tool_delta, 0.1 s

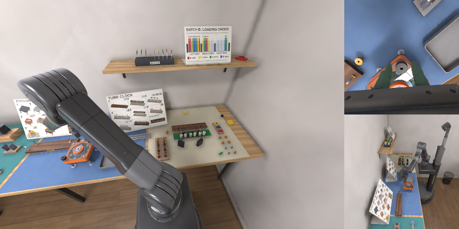R -530 613 444, 1 100 -1, 88 -1 -47, 40. Base. Head -9 41. Camera 723, 0 66 75, 100 0 0

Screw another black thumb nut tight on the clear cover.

R500500500500500470500 B500500500
